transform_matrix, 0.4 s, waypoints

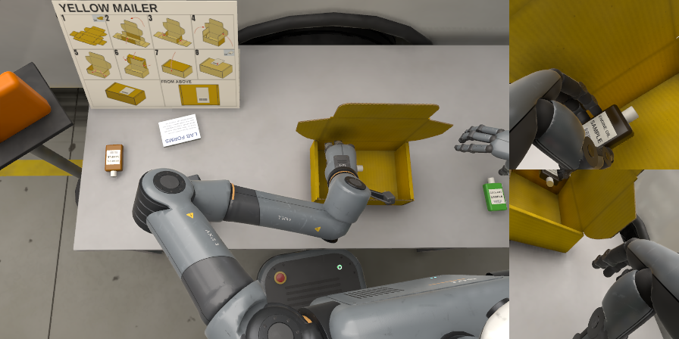R 363 -373 125, 12 0 -99, 70 71 9, 96, tips 17 -13 122, 29 106 123, 6 107 125, -18 107 121. L 402 -37 95, 2 -12 -99, -98 17 -4, 41, tips 17 -17 124, 26 -75 124, 6 -75 124, -15 -74 121. Base. Camera 198 229 1014, 25 -5 -97, -17 -99 1
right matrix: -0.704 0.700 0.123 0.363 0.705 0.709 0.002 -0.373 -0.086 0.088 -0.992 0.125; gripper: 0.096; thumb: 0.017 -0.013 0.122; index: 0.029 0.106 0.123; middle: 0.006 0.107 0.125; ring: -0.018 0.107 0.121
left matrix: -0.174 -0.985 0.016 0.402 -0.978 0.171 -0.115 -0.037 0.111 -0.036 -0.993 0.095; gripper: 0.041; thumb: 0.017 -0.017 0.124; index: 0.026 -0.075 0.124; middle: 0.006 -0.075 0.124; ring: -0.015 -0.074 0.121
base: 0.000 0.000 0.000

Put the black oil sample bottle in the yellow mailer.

right matrix: -0.704 0.699 0.123 0.362 0.705 0.709 0.001 -0.373 -0.086 0.088 -0.992 0.125; index: 0.030 0.107 0.123; middle: 0.006 0.108 0.125
left matrix: -0.169 -0.985 -0.020 0.405 -0.978 0.170 -0.118 -0.042 0.119 -0.001 -0.993 0.027; gripper: 0.027; thumb: 0.018 -0.031 0.121; index: 0.026 -0.067 0.123; middle: 0.006 -0.071 0.123; ring: -0.015 -0.072 0.121
